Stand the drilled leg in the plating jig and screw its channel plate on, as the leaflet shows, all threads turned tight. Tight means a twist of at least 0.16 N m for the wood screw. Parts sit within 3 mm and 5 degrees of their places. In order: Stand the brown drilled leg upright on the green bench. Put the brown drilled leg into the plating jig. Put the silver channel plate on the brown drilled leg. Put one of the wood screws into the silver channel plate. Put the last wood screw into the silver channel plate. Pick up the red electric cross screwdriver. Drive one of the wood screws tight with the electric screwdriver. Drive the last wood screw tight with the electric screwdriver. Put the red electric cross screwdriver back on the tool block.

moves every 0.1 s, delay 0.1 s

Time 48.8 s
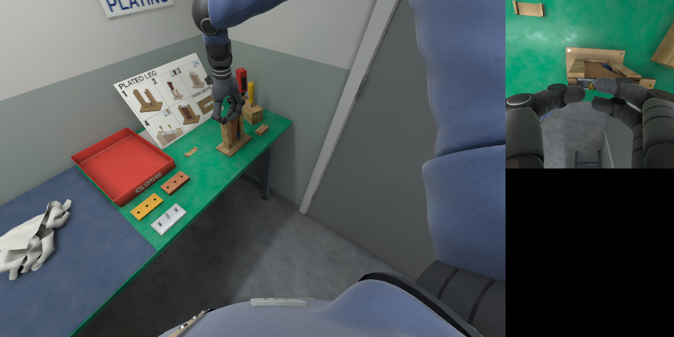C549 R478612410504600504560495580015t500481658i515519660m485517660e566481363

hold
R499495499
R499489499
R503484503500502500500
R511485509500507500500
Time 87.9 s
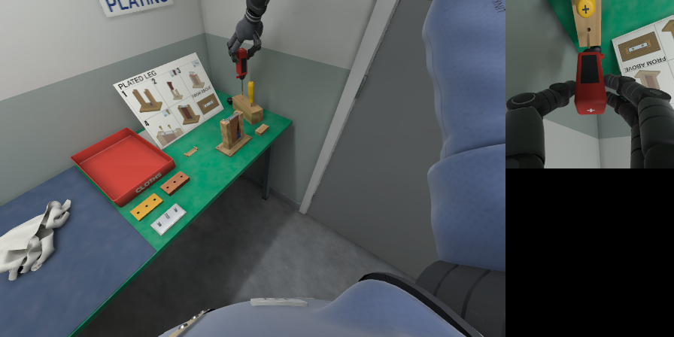C549 R490581483473587541411494455036t500471676i515528678m485531678e587498367

R499515498
R499520498
R499526498
R499528498e500518506
R500525499i500485495m500482494e499515505
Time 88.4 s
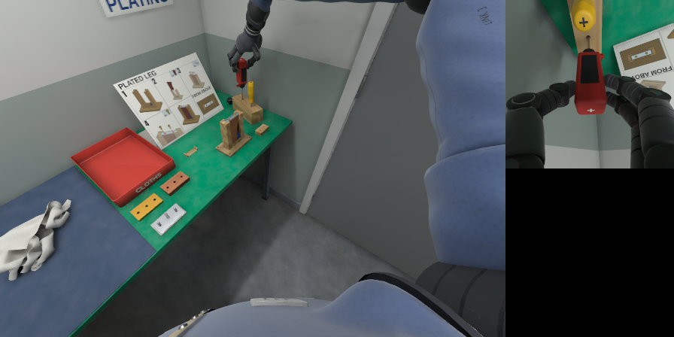C549 R489594483473587541411494455036t500471676i515528678m485531678e588506370

R500517499e499512504
R499511498
R499503498
hold
hold
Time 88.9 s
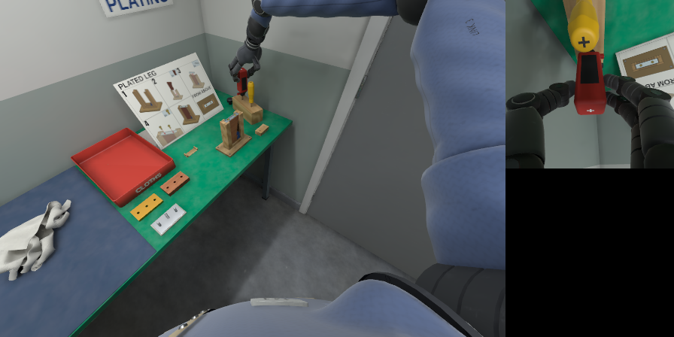C549 R489602483473587541411494455036t500471676i515528677m485531678e589509370

hold
R499500499t500510497i500493498m500491498
Rt500499500i500499500m500499500
Rt500498500i500501500m500501500
Rt500498500i500503500m500503500
R499500499t500497500i500504500m500504500
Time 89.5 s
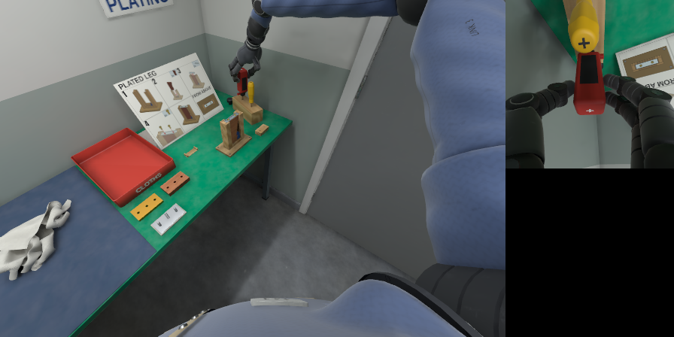C549 R489602483473587541411494455041t500468676i515530678m485533678e589509371

Rt500492500i500509500m500508500
Rt500492500i500508500m500507500
Rm500504500
Ri500503500m500501500
hold
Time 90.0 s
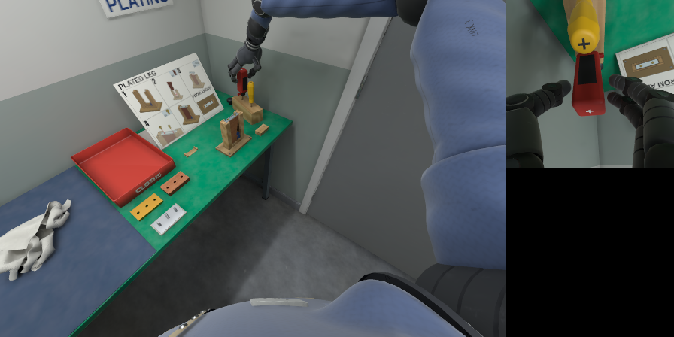C549 R489602483473587541411494455057t500459676i515539678m485540678e589509370

R501493496
R504483492
R506474489
R507471487
R506467489e507486493
R503460492e501481493
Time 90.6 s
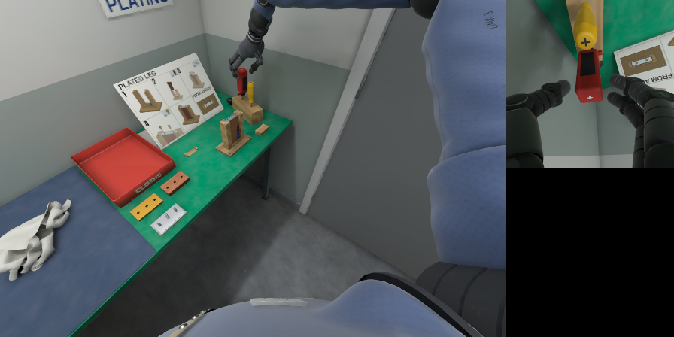C549 R492592479473587542411494455058t500459676i515539678m485540678e594503367

R501454494e497479493
R500451495e495479493
R501461496e496485495
R500480498500500500500e497494498
hold
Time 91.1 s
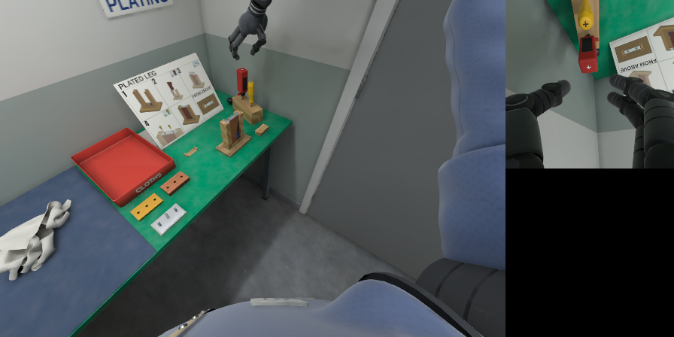C549 R494571477473587542411494455058t500459676i515539678m485540678e594493363

R499500500
hold
hold
hold
hold
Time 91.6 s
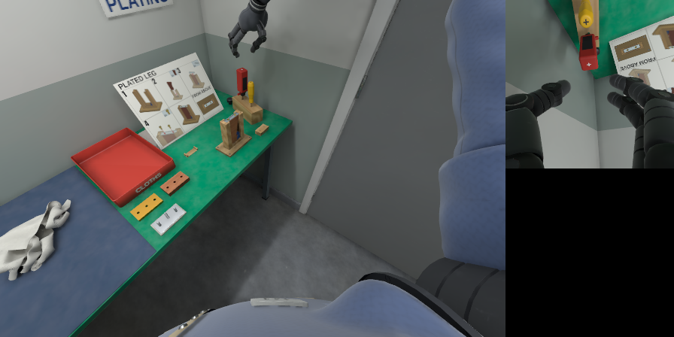C549 R493571477473587542411494455058t500459676i515539678m485540678e594493363

hold
hold
hold
hold
hold
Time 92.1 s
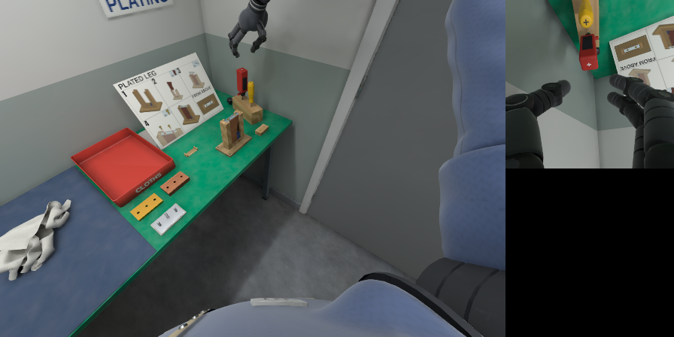C549 R493571477473587542411494455058t500459676i515539678m485540678e594493363

hold
hold
hold
hold
hold
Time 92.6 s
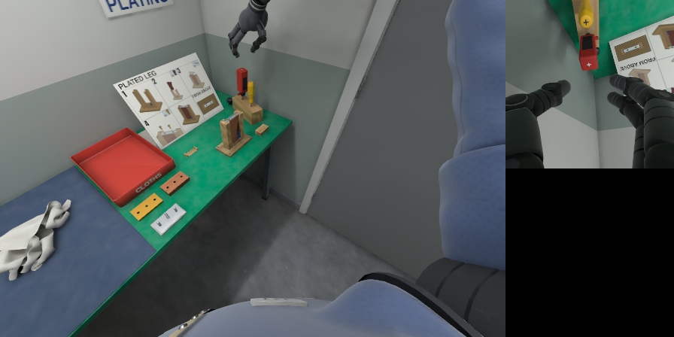C549 R493571477473587542411494455058t500459676i515539678m485540678e594493363

done
